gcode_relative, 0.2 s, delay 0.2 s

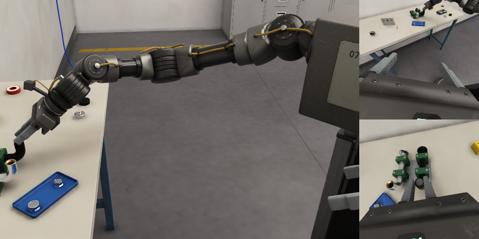R 628 -770 105, 63 -45 -63, -58 -81 0, 23. L 509 56 299, 18 -82 -54, -98 -10 -18, 110. Camera 1054 146 717, -67 -53 -52, -63 78 1

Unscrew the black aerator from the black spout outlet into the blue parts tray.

T1 G91 G1 X-0.2 Y0.2 Z0.0 A0.2 B-0.1 C9.2 S0.0
T2 G91 G1 X0.0 Y0.1 Z0.0
